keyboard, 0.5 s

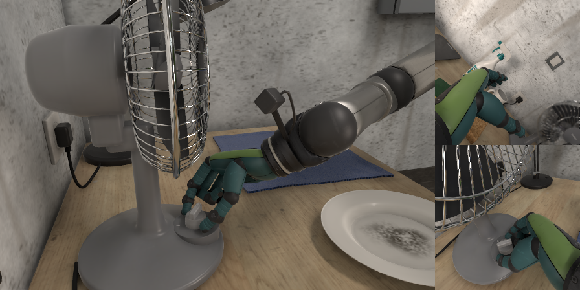R -34 274 411, -56 73 -40, -59 -1 81, 22, tips 15 20 124, 15 71 126, 6 44 74, -10 40 66, -21 39 60. L 195 113 117, -81 -4 58, 58 7 81, 96, tips 15 12 123, 21 -106 124, 4 -106 125, -13 -107 122, -28 -104 102. Camera 325, -1 37 93, 100 1 0

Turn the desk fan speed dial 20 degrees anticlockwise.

R> x8 thumb 0 6 0 index 0 -2 -1
